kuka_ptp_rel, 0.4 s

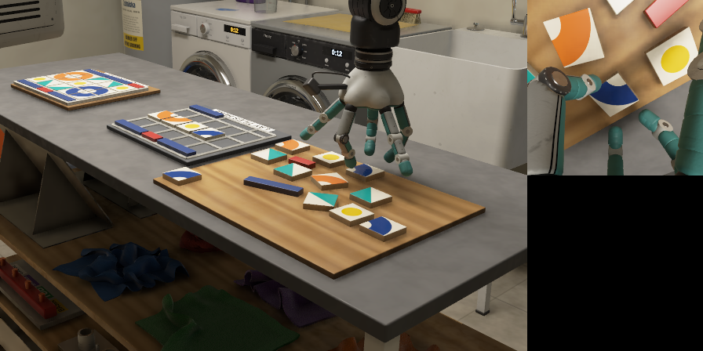R joints 32 65 75 1 40 -15, 593 -335 46, 1 0 -100, 95 -31 1, 58, tips 0 -37 147, 112 -37 130, 22 30 146, -21 30 146, -113 -37 129. Torso joints 868. Base. Camera -452 -782 436, 79 49 -36, 53 -85 1

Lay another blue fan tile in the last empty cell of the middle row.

PTP_REL {A1 0.06, A2 2.39, A3 -1.43, A4 0.02, A5 -0.96, A6 -0.08}
GRIP(50.8)
SET_thumb({thumb_x 0.0, thumb_y 6.1, thumb_z -1.0})
SET_middle({middle_x -2.7, middle_y -4.5, middle_z 0.1})
SET_ring({ring_x 2.5, ring_y -3.6, ring_z -0.8})
